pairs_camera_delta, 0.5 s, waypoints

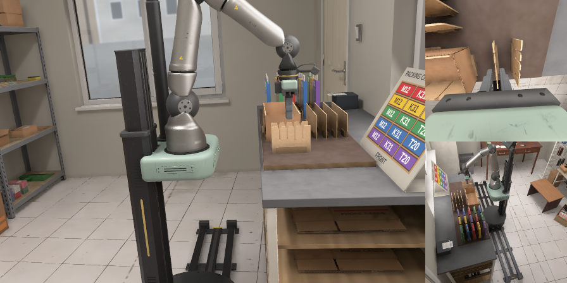R 259 -90 1279, 7 96 25, -11 26 -96, 16. Base. Camera 1251, -7 -96 -25

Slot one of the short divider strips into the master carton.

position x=+2 y=+35 z=+10 rotation rx=+0.0 ry=+0.0 rz=-0.1
